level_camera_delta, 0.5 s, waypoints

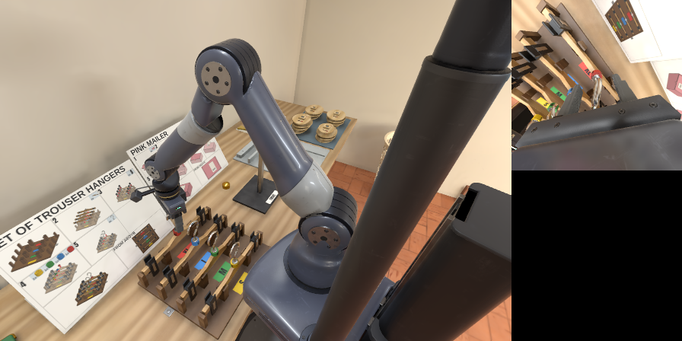R -235 629 547, -1 100 0, -64 -1 77, 59. Base. Camera 776, 2 60 80, 100 -4 0

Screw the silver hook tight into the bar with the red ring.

R500500500501362500500
